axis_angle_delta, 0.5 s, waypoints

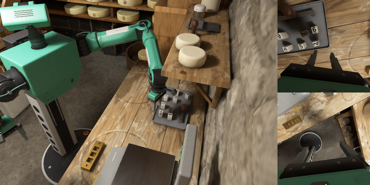R 377 -406 293, 0 0 -100, 0 -100 0, 110. L 632 232 119, 0 0 -100, -9 -100 0, 44. Base. Camera 985 -477 908, -42 63 -66, 83 55 0

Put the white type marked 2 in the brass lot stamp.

right position: 0.0 0.0 0.0; rotation: -0.81 -0.59 -0.03 0.1
left position: 1.8 4.0 -2.1; rotation: 0.01 0.00 1.00 24.2
